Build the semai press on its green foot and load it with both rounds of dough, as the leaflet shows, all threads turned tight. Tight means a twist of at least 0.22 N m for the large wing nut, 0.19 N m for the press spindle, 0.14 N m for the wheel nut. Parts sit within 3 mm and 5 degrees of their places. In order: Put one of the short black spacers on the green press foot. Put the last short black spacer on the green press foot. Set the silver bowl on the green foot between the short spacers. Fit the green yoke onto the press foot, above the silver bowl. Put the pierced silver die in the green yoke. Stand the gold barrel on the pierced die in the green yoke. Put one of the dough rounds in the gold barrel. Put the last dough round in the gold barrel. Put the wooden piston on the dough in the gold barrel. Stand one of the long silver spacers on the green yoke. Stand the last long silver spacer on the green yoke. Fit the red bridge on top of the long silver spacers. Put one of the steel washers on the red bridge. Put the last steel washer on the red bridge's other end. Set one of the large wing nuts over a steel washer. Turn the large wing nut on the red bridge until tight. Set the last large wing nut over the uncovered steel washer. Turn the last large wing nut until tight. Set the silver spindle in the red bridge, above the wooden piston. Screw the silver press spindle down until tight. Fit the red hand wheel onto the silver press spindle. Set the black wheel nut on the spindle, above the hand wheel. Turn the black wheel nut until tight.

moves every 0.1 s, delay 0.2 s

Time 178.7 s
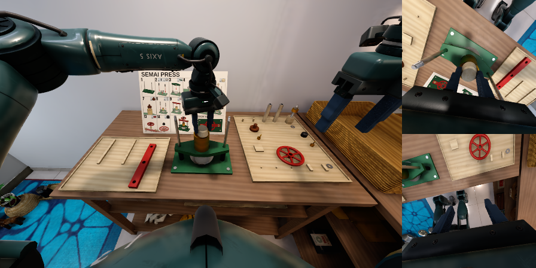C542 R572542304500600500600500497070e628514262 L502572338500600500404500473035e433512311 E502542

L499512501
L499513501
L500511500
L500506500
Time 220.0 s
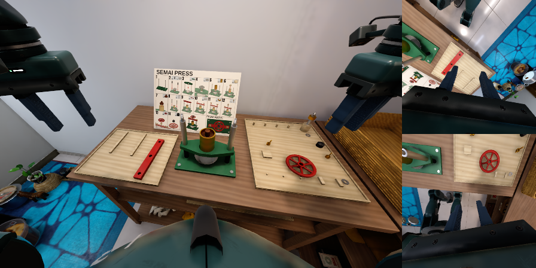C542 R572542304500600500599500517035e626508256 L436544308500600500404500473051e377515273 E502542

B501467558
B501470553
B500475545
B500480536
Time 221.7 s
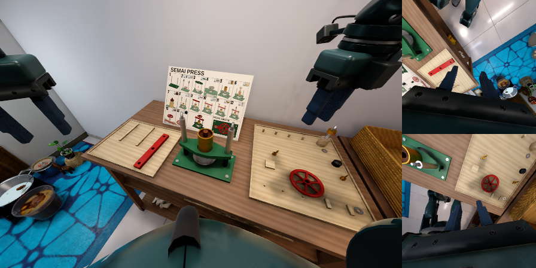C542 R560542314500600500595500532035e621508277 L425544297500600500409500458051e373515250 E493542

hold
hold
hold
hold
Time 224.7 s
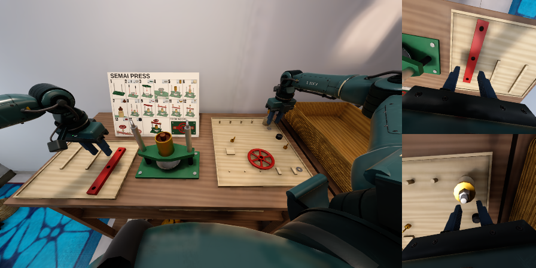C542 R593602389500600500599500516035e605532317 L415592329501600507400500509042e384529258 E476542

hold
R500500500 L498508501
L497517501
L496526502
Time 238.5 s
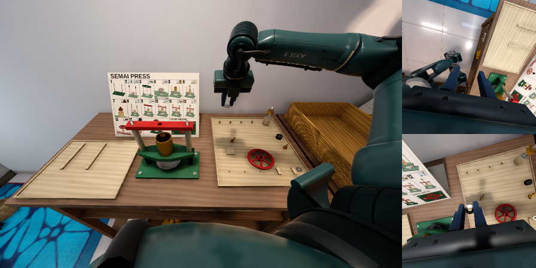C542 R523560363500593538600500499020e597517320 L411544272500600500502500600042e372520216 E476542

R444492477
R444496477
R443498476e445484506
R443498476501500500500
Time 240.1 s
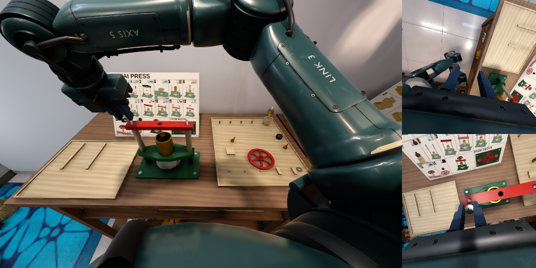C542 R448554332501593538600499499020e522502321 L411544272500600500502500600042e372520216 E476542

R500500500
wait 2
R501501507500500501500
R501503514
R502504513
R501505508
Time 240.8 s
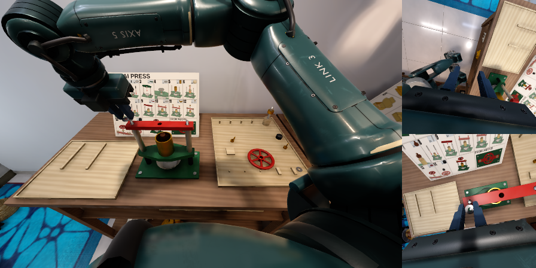C542 R449554334500593538600501499020e523502321 L411544272500600500502500600042e372520216 E476542

R500505503500500501500
R499506501
R500509500
R500511499
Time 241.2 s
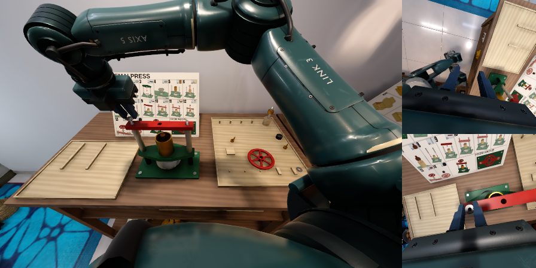C542 R449556337500593538600501499020e524503323 L411544272500600500502500600042e372520216 E476542

R500511500
R500509500
R500505500
hold
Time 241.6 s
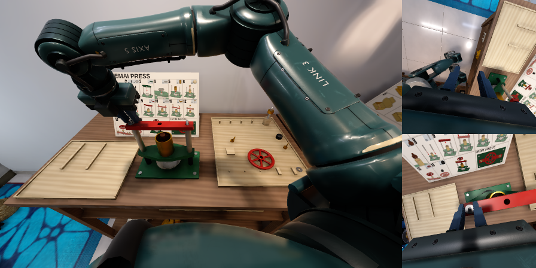C542 R449561337499593538600501498020e524505324 L411544272500600500502500600042e372520216 E476542

hold
R500502500
R500500500499500500510
R500500500499500500507
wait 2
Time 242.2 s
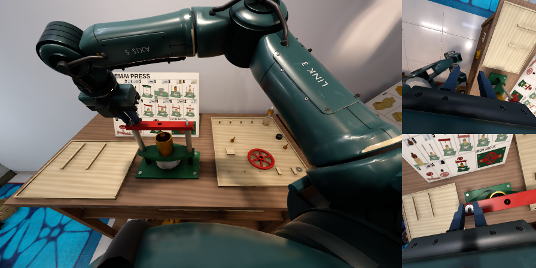C542 R449561337499593537600501498022e524505324 L411544272500600500502500600042e372520216 E476542

hold
R500497500
R500494500
hold
R500498500
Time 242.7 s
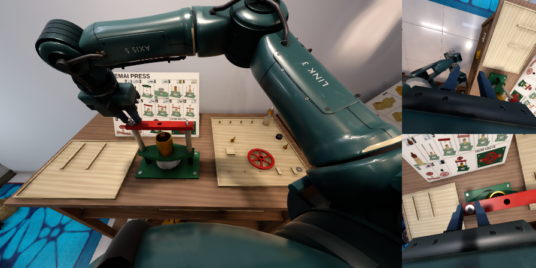C542 R449560337499593537600501498027e524505324 L411544272500600500502500600042e372520216 E476542

R500499500500500500497
hold
R500500500500500500497
hold
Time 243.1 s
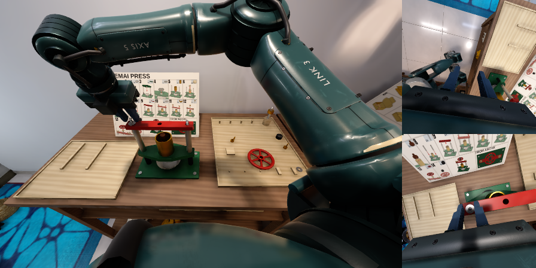C542 R449559337499593537600501499024e524505324 L411544272500600500502500600042e372520216 E476542

R500500500500500500497
hold
R500500500500500500497
hold
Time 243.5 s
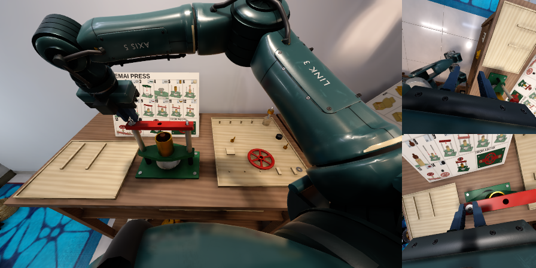C542 R449559337499593537600501499018e524505324 L411544272500600500502500600042e372520216 E476542

R500501500
R500502500
R500504500
R500504500
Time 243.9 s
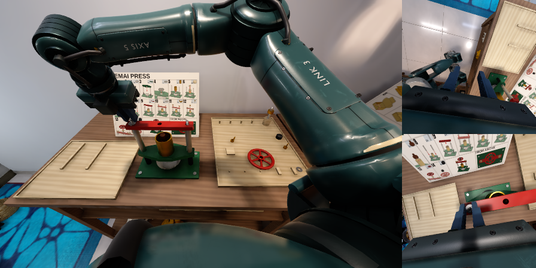C542 R449559337499593537600501499015e524505324 L411544272500600500502500600042e372520216 E476542

R500504500
R500502501
R500502502
R500502500e499497498
R500502498
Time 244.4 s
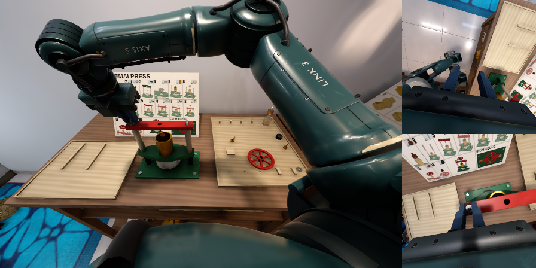C542 R449560337499593537600502499015e524505324 L411544272500600500502500600042e372520216 E476542

hold
R499502500
hold
R498502500
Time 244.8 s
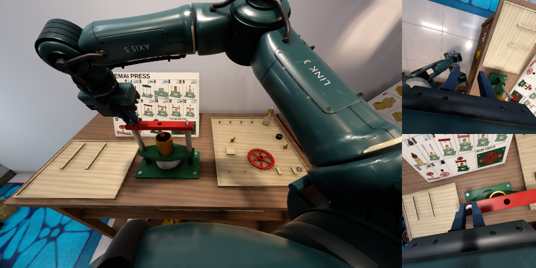C542 R449560337499593537600502498015e524504323 L411544272500600500502500600042e372520216 E476542

R500502500
R502502500
hold
R500502500
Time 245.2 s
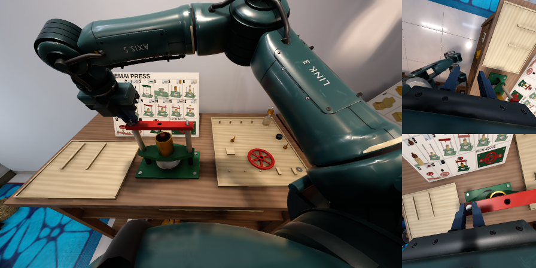C542 R449560337499593537600502499015e523504323 L411544272500600500502500600042e372520216 E476542

hold
hold
R500492496
R502483492
R511480486500503500500
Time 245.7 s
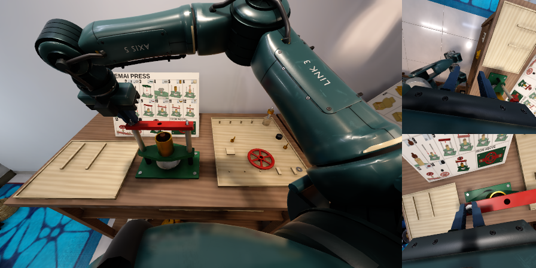C542 R449560337499593537600502498015e524504323 L411544272500600500502500600042e372520216 E476542

R524485482499507500500
R540499480497511500500
R553512480495514500503
R558519480495516500500
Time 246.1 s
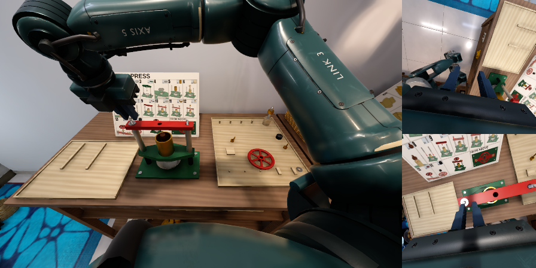C542 R454553331501593537600502494015e527500322 L411544272500600500502500600042e372520216 E476542

R559521480496516501505
R560521482496516501500
R561521485495517501500
R561522489495517501500
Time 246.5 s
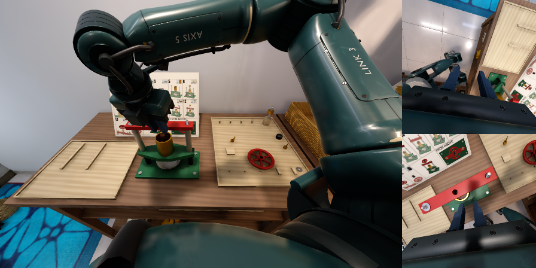C542 R477560322507595530596502472020e545500326 L411544272500600500502500600042e372520216 E476542

R561522494495517501504e558512498
R561522499495516502500
R561521502495516502500
R561521504496516502500
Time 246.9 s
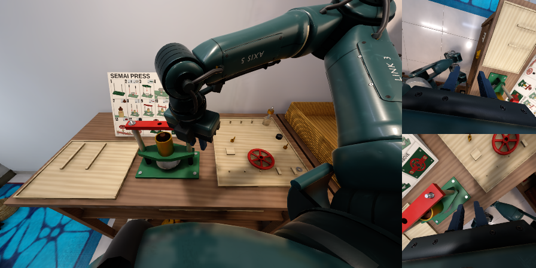C542 R500568318511597523588501453023e568504327 L411544272500600500502500600042e372520216 E476542

R560521506497516502504
R560521506497516502500
R559521506497516502500
R559521506497516503500
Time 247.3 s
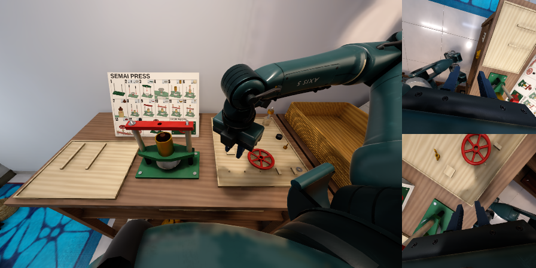C542 R530578319511599513572501431028e598518319 L411544272500600500502500600042e372520216 E476542

R560521507497516503503
R560521507497516503500
R560521508498516503500e521543435
R560521508498516503500e513532440
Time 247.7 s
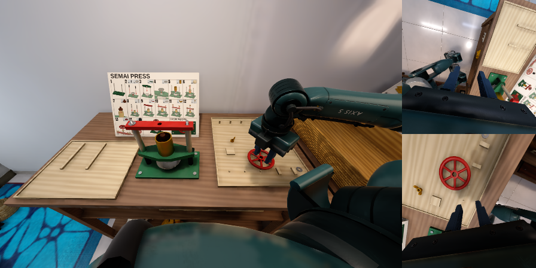C542 R552586321508599507556501417031e621539295 L411544272500600500502500600042e372520216 E476542

R558521507498515503504e506519450
R556520507499515502500e503512458
R550517507499513502500e501510468
R538513506499510502500
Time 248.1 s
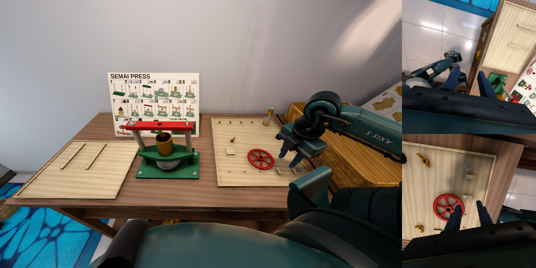C542 R580596325503600501532500405035e628553269 L411544272500600500502500600042e372520216 E476542

R526508504500507501500
R513504502
hold
hold
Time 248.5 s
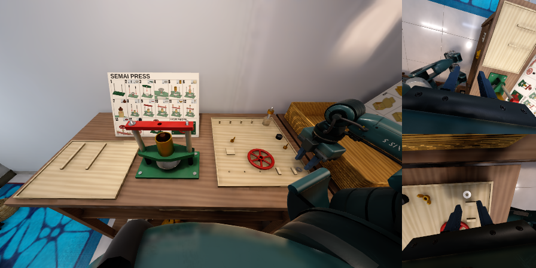C542 R597602327500600500517500401035e628556259 L411544272500600500502500600042e372520216 E476542

hold
hold
R502510502
R503519503
R503522503e500502499
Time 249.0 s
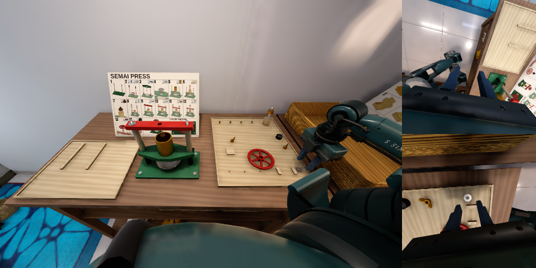C542 R598602327500600500516500401035e628556259 L411544272500600500502500600042e372520216 E476542

R502519502e499503501
R501515501e500502499
R500511500
hold
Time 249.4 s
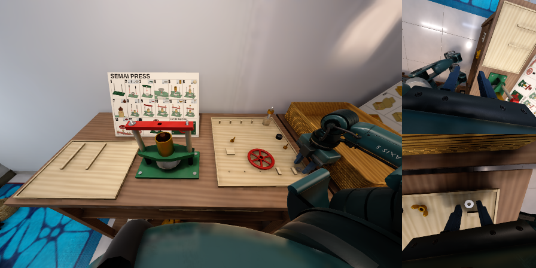C542 R599611328500600500516500401035e628556259 L411544272500600500502500600042e372520216 E476542

hold
R500503500
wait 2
R500501500
R500500500499500500497
